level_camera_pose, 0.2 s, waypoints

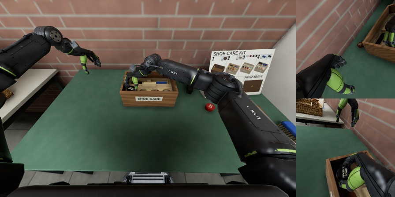R -104 414 441, -21 95 -23, -71 1 70, 44, tips 15 16 124, 24 74 125, 6 76 125, -10 43 56, -22 42 51. L -329 327 527, 0 100 0, -42 0 -91, 75, tips 15 -2 125, 21 -92 125, 4 -92 125, -13 -92 122, -27 -92 108. Base. Head 0 49. Camera 527, 0 75 66, 100 0 0
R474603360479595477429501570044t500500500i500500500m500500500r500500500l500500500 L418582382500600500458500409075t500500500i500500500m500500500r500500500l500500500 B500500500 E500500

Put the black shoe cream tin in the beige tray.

R474604360479595477429501570029t501518497i499492499m500491498r500499500l501500501 Ll500498500
